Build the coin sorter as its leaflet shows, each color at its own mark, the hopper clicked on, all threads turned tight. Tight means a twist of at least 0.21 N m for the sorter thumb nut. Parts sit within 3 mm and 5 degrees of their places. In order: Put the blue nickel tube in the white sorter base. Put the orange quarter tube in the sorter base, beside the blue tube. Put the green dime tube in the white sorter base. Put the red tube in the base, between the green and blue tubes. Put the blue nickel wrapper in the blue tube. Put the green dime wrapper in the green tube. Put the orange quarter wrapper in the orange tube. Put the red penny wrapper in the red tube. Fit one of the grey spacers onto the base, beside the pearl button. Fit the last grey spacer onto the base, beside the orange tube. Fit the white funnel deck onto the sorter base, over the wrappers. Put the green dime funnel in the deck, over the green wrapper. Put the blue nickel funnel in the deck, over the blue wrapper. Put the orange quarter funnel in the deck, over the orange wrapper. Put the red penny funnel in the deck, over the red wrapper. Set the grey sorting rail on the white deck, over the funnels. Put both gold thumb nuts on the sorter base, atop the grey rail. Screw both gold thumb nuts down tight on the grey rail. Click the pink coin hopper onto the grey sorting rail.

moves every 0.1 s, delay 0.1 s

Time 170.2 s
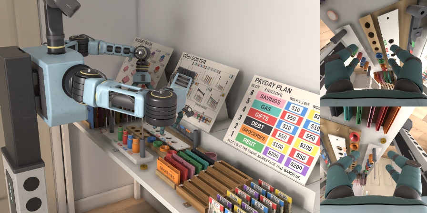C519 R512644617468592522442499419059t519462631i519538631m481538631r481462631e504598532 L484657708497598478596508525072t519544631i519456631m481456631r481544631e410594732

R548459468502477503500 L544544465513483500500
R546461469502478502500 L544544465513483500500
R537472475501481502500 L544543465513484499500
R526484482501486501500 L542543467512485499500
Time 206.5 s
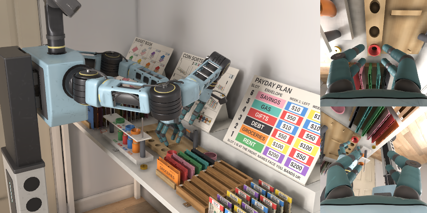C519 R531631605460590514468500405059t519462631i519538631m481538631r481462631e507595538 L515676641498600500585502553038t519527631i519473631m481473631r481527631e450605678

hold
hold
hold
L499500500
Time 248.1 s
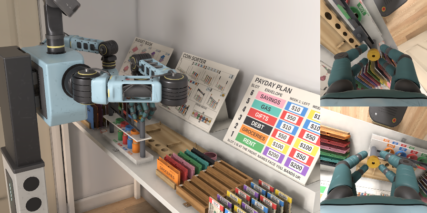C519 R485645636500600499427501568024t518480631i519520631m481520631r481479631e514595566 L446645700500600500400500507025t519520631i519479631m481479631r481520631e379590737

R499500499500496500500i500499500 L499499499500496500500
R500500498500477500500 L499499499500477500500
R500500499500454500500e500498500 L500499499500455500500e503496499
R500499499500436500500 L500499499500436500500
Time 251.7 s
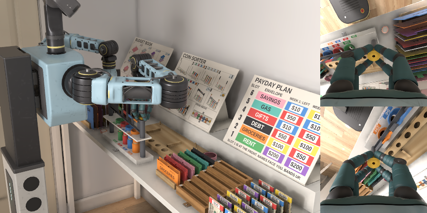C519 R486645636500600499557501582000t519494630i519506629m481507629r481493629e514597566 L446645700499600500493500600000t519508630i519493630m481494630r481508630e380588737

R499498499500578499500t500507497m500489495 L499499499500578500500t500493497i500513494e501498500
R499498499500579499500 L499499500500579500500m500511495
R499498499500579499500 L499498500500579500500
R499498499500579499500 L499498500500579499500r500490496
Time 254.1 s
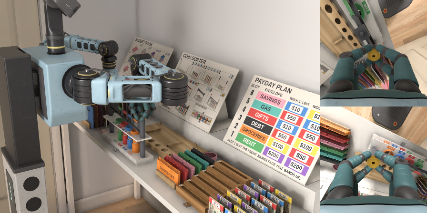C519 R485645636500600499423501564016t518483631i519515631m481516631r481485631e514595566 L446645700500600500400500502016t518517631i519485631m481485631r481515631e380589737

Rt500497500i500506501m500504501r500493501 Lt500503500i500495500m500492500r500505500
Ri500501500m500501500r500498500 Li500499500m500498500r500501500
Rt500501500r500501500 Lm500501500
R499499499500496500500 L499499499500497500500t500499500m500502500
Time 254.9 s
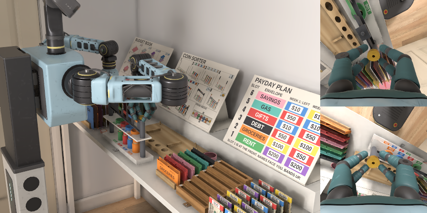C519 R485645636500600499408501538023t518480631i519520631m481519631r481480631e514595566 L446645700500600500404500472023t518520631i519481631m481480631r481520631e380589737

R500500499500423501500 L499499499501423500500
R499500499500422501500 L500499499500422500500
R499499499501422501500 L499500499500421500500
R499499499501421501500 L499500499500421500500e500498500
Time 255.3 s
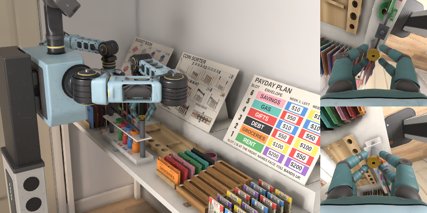C519 R485645636500600499409500459023t518480631i519520631m481519631r481480631e514595566 L446645700500600500455500411023t518520631i519481631m481480631r481520631e380589737

R499499499501421501500 L499500500501421500500
R499500498500421500500 L500499499501421500500
R499500498500421500500 L499499499501422500500
R499500499500422500500 L499499499501422499500
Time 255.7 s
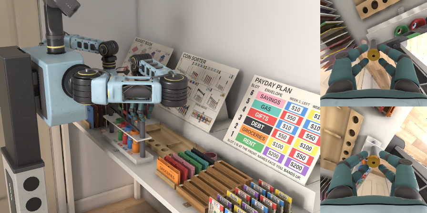C519 R485645636500600499469499405023t518480631i519520631m481519631r481480631e514596566 L446645700499600500535500406023t518520631i519481631m481480631r481520631e380589737

R500499499500422501500 L499500499501422499500e499496500
R500499499500422501500 L499500499500421500500
R500499499500421501500e500499500 L500499499500421500500
R499500499501421501500 L500499499500421500500
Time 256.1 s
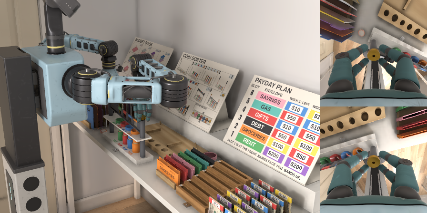C519 R485645636500600499549499413023t518480631i519520631m481519631r481480631e514596566 L446645700500600500593500463023t518520631i519481631m481480631r481520631e380588737

R499500499501421501500 L500499499500421500500
R499500499501421501500 L499500499500421500500
R500499499500421501500 L499499499500421500500
R500499499500421500500 L499500499500422500500
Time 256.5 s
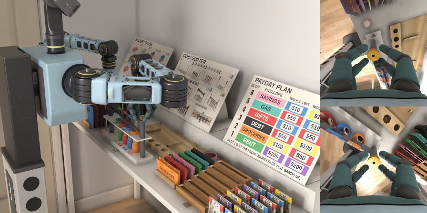C519 R485645636499600499597500477023t518480631i519520631m481519631r481480631e514596566 L446645700500600500590500544023t518520631i519481631m481480631r481520631e379588737

R500500499500422500500 L499499499501422500500e501496500
R499500499500422501500e500499501 L500499499500421500500
R499500499500422501500 L500499499500421500500
R499499499500421501500t500506500i500495500m500495500r500505500 L500499499500421500500t500496500i500506500m500505500r500495500
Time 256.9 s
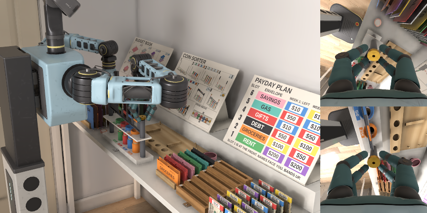C519 R485645636500600499583501556023t518480631i519520631m481519631r481480631e514596566 L446645700500600500529500596023t518520631i519481631m481480631r481520631e380587737

R499500499500421501500 L499500499500421500500
R499500499500425501500t500506500i500495500m500495500r500506500 L499500499500425500500t500496500i500506500r500495500
R499500499500444501500t500506500i500495500m500495500r500506500 L499500499500445500500t500496500i500506500m500505500r500495500
Rt500506500i500495500m500495500r500505500 L499499499500467500500t500496500i500506500m500505500r500495500
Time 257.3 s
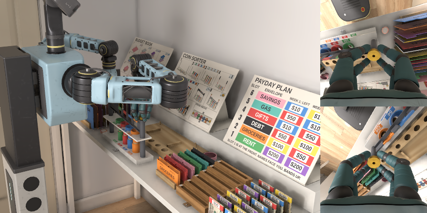C519 R485645636500600499519501598010t518488631i519514631m481514631r481486631e514597566 L446645700500600500453500588011t518515631i519487631m481485631r481514631e380587737

Rt500506500i500495500m500495500r500506500 Lt500496500i500506500r500495500
R500499499500499500500i500495500m500499500r500506500 L499499499500499500500t500495500i500501499m500505500r500495500
R500499500500521499500t500502499i500498499m500497499r500502499 L499500499500522500500t500495500i500500499m500505500r500500499
R500500500500545499500t500505497i500493496m500491496r500507496 L499500499500545500500t500499499i500505498m500502499r500497498
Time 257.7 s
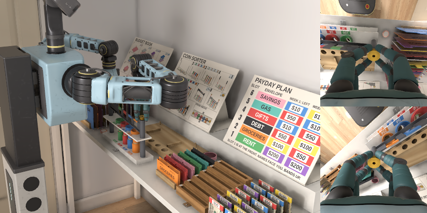C519 R485645636500600499511501599003t519492632i519511632m481512632r481490632e514597566 L446645700500600500447500585005t519510631i519489631m481489632r481512632e380587737

R500500500500564499500t500509496i500488494m500485494r500512494e500497500 L500500499500564500500t500497498i500512496m500507497r500491496e501500500
R500500499500574499500t500509495i500487494m500486493r500513493 L500500499500573500500t500495497i500516494m500511495r500484494
R499499498500577499500t500508496m500486493r500513493 L500499499500577500500t500493497i500515494m500512494r500483493
R499499499500578499500i500489495r500512494 L499499499500578500500t500493497i500514493m500511494r500487494
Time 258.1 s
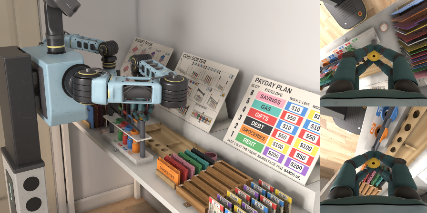C519 R486645636500600499573501569000t519495630i519507629m481507629r481493630e514596566 L446645700500600500514500599000t519508630i519495630m481493630r481507630e380588737

R499498499500579499500m500489495 L499499500500579500500e500499500
R499498499500579499500 L499499499500579500500
R499498499500579499500 L499499499500579500500
R499498499500579499500e500497500 L499499499500579500500
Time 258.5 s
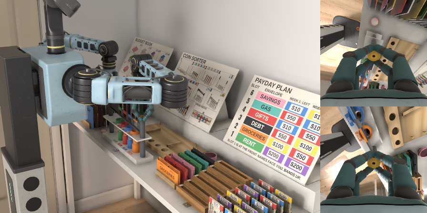C519 R486645636499600499600501493000t519495630i519507629m481507630r481494630e514597566 L446645700500600500582500557000t519507630i519495630m481494630r481506630e380588737

R499499499500579499500 L500499499500579500500
R499499499500579499500 L500499499500579500500
R499498499500579499500 L500499499500579499500e500500500
R499498499500578499500 L500499499500579499500
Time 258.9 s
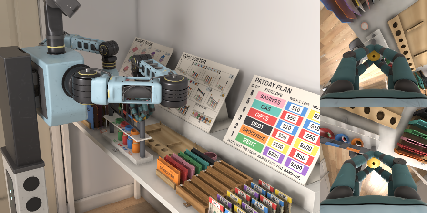C519 R486645636499600499562500421000t519495630i519507629m481507630r481494630e514596566 L446645700499600500597501477000t519506629i519495630m481494630r481506630e380589737

R499498499500578499500 L499499499500578499500
R499499499500579499500 L499499499500578500500
R499499499500579499500 L499499499500579500500e500500500
R499498499500579499500e500496502 L499499499500579500500
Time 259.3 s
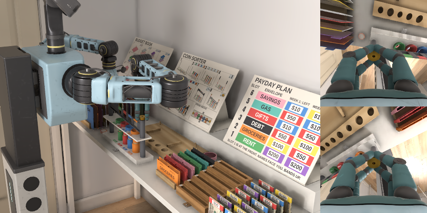C519 R486645636500600500484500401000t519495630i519507629m481507630r481494630e514596565 L446645700500600500550500413000t519506629i519495630m481494629r481506629e380589737

R499498499500579499500 L499498499500579500500
R499498499500579499500 L499498498500579500500
R499499499500579499500 L499498498500579500500
R499499499500579499500 L499499498500579500500e501500500
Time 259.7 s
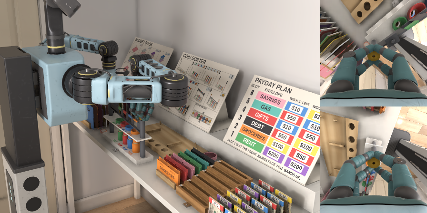C519 R486645636500600500416500445000t519495630i519507630m481507630r481494630e514595566 L446645700500600500469500405000t519506629i519495630m481494629r481506629e380589737

R499499499500579499500 L499499499500579500500
R499498499500579500500r500511495 L499498499500579500500i500512494m500510495r500489495
R499498499500578500500t499502498i500495497m500495497r500505497e500497502 L499498499500579501500t499499499i500506496m500505497r500495497
R499498499500575500500t499493500i500505500m500505500r500495500 L499498499500575501500t499507501i500494499m500495500r500505500
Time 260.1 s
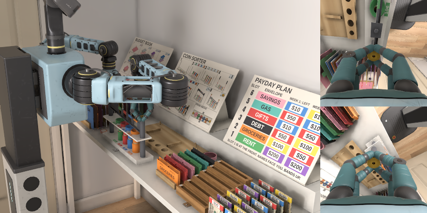C519 R486645636500600499403500525000t519494630i519507630m481507630r481493630e514595566 L446645700500600500409500459000t519506629i519495630m481494629r481506629e379589737

R499499499500556499500t499487501i500512501m500512501r500488501 L499499499500555501500t499512502i500487501m500488502r500513502
Rt500487502i500513502m500513502r500487502 L499499499500533500500t500512502i500486501m500487502r500513501
Rt500490501i500512501r500488501 Lt500510501i500488501m500487502r500511501
Rt500497501i500505501m500504501r500494501 Lt500504501i500495501m500493501r500504501
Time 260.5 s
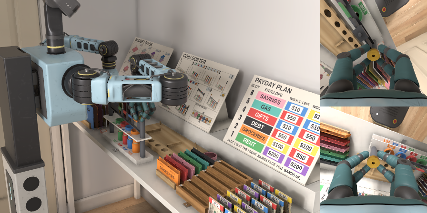C519 R485645636501600499426501567022t519480631i519519631m481519631r481481631e514595566 L446645700500600500400500505022t519519631i519481631m481482631r481519631e380590737

Ri500501500m500501500r500499500 Lt500501500m500498500r500501500
R499499499t500501500 Lt500499500i500501500m500501500
Ri500499500
R499499499500496500500 L499499499500496500500t500499500
R499499499500477500500 L499499499500477500500
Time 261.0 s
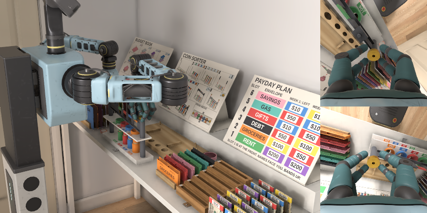C519 R485645636500600499426501567023t519480631i519520631m481519631r481480631e514595566 L446645700500600500400500506024t519520631i519480631m481480631r481520631e380590737

R499500499500455501500 L499499499500455500500e502496499
R499500499500436501500 L499499499500436500500
R500500499500427501500 L500499499500427500500
R500499499500423501500 L500499499500423500500
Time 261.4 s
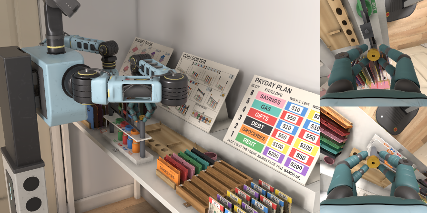C519 R485645636500600499402500519023t519480631i519520631m481520631r481480631e514595566 L446645700500600500411500454023t519520631i519480631m481480631r481520631e380589737

R500499499500422501500 L500499499500422500500
R499500499500422501500 L499500499501421500500e501498500
R499500499500421500500 L499500499501421500500
R499500499501421500500e500498499 L499500499501421500500
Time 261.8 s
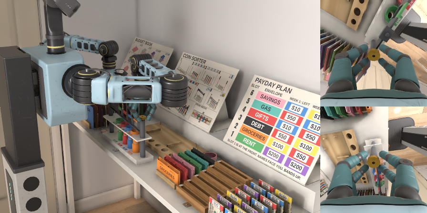C519 R485645636500600499419499441023t519480631i519520631m481520631r481480631e514596566 L446645700500600500474500403023t519520631i519480631m481480631r481520631e380589737

R499499499501421500500 L499499499500422500500
R499499499500422501500 L499499499500422500500
R499500499500422501500 L499499499500421500500e502497499
R499500499500421501500 L499500499501421500500
